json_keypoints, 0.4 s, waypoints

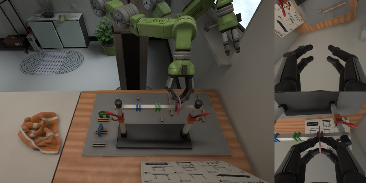R 637 228 327, 57 -1 -82, 3 100 0, 0, tips 18 -8 144, 18 6 144, -18 7 144, -18 -7 144. L 421 483 407, 44 37 -82, -87 41 -29, 40, tips 18 28 146, 18 -28 146, -18 -27 146, -18 28 146. Base. Camera 999 80 786, -66 -2 -75, -2 100 -2
{"right": {"points": [567.9, 230.2, 425.6, 636.2, 218.4, 327.2, 636.8, 238.4, 327.2], "thumb": [18.2, -8.4, 144.4], "index": [18.4, 5.9, 144.2], "middle": [-18.4, 6.7, 144.3], "ring": [-18.4, -7.4, 144.2]}, "left": {"points": [367.6, 438.3, 505.2, 394.6, 495.1, 398.6, 446.9, 470.7, 415.8], "thumb": [18.5, 28.2, 146.4], "index": [18.4, -28.1, 146.3], "middle": [-18.4, -27.5, 146.1], "ring": [-18.4, 27.5, 146.4]}, "base": [0.0, 0.0, 0.000]}

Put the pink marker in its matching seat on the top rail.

{"right": {"points": [568.0, 230.5, 420.3, 636.4, 218.9, 321.9, 636.9, 238.9, 321.9], "thumb": [18.2, -9.7, 144.5], "index": [18.4, 7.2, 144.3], "middle": [-18.4, 8.0, 144.5], "ring": [-18.4, -8.7, 144.3]}, "left": {"points": [367.5, 438.2, 505.2, 394.6, 495.1, 398.7, 446.7, 470.6, 415.9], "thumb": [18.5, 28.2, 146.3], "index": [18.4, -28.2, 146.3], "middle": [-18.4, -26.7, 146.0], "ring": [-18.4, 27.6, 146.3]}, "base": [0.1, -0.1, 0.000]}
